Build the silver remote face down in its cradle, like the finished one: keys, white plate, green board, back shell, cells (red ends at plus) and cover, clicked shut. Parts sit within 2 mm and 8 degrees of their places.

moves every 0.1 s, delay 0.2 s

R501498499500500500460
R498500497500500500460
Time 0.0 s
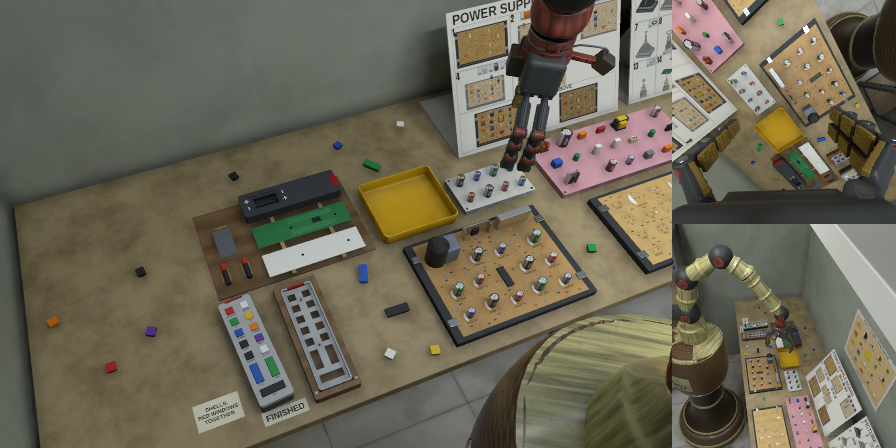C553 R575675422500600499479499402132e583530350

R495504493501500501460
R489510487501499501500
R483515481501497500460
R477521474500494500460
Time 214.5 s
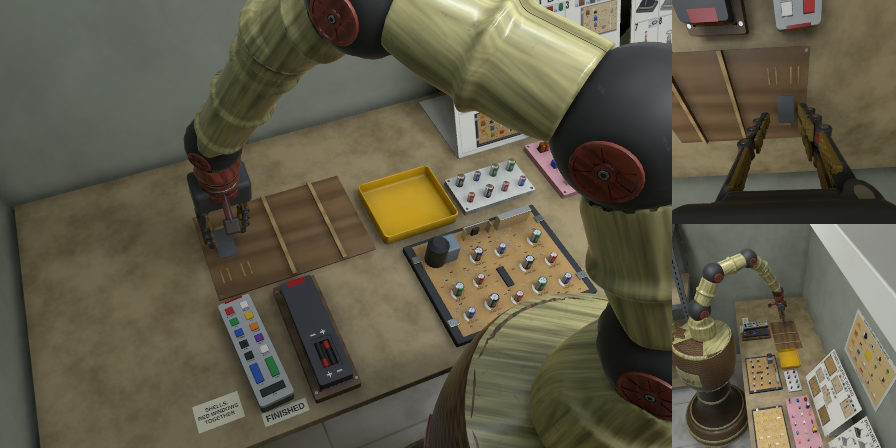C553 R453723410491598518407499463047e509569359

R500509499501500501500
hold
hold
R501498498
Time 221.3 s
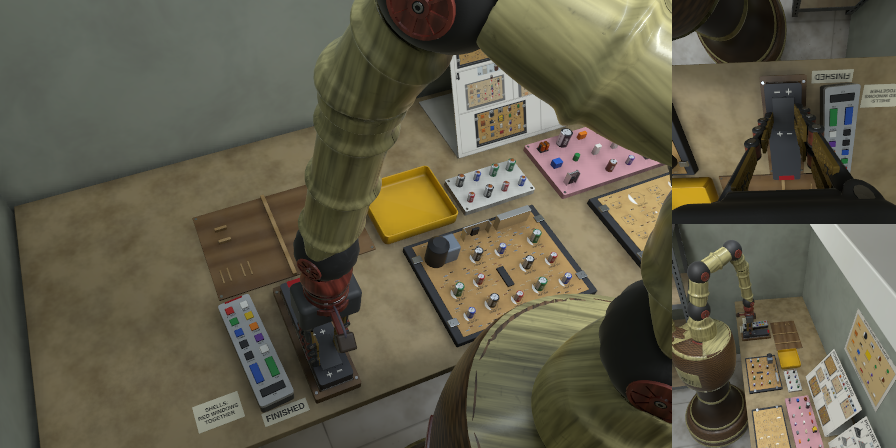C553 R499725354500600500407500462033e520554341

hold
hold
hold
hold
hold
hold
R500498500
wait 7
R501499500500500500510
R501499500500500500506
hold
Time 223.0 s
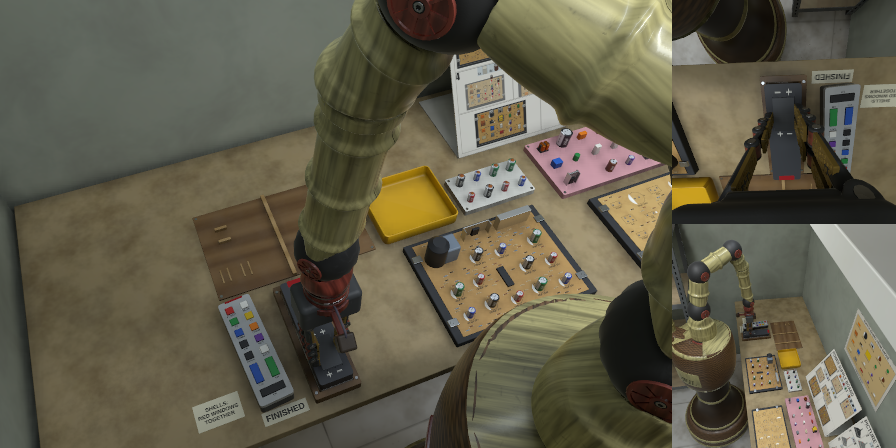C553 R499725354500600500407500462033e520554341

hold
hold
hold
R501498499
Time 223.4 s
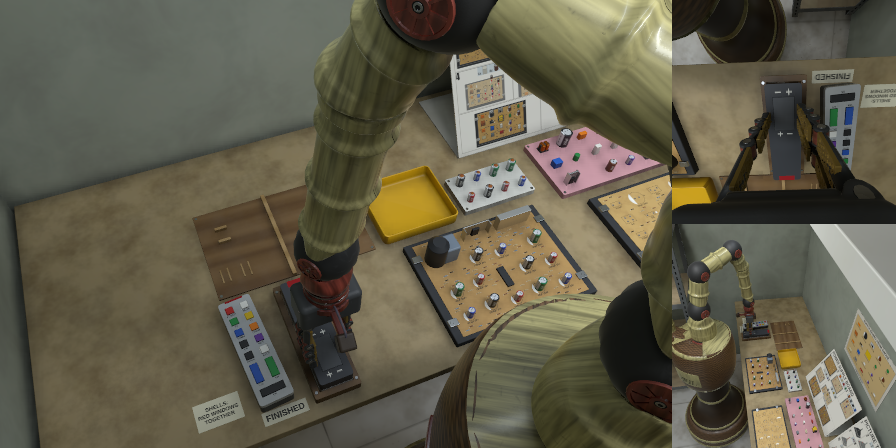C553 R499725354501600500407500462041e520554341

R501496499
R501496499500500500476
R501497498
R501499497
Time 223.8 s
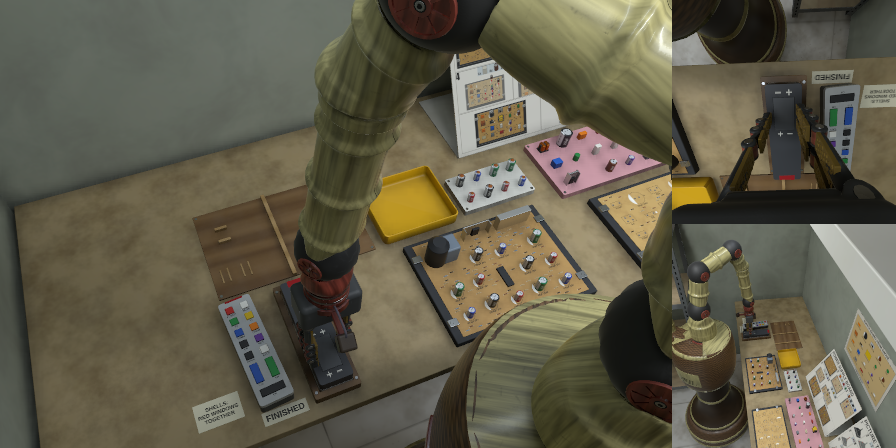C553 R499725354501600500407500462039e521554341

R501501498
R501502499
R501502500
R501501500
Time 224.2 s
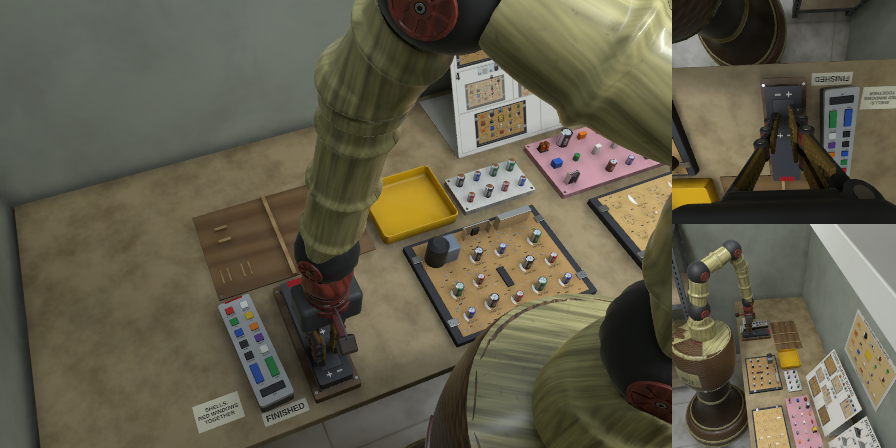C553 R500725353501600500407501462016e520554340

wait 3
R501504500
R501506500
R501508500
R501509500
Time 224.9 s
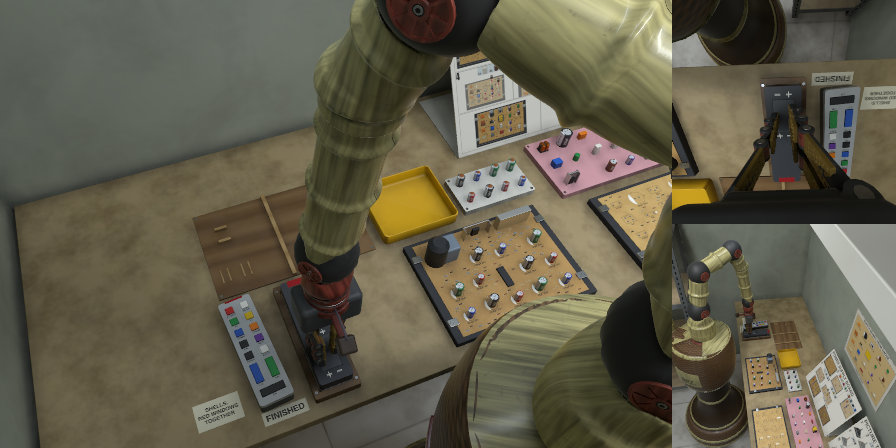C553 R500725353501600500407500462016e520554341

hold
R501509500
hold
hold
hold
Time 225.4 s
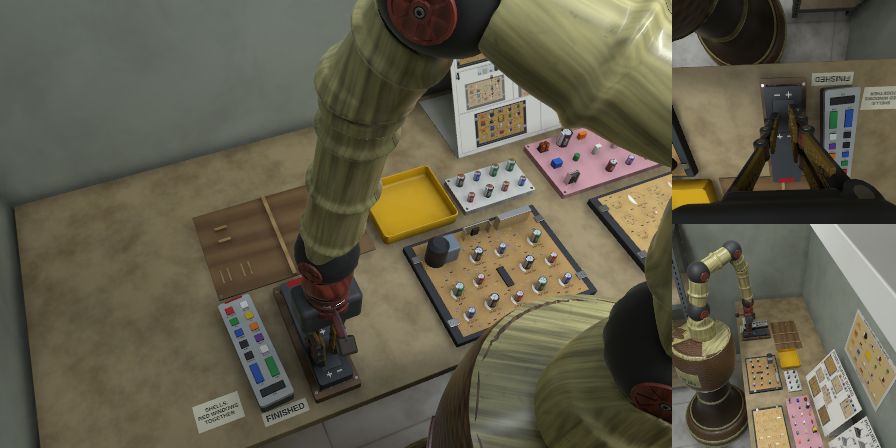C553 R500726353501600500407500462016e520555341

R501503500
R501496500500500501540
R501482500500500501540
R503468499501500500540
R505457498501500500540
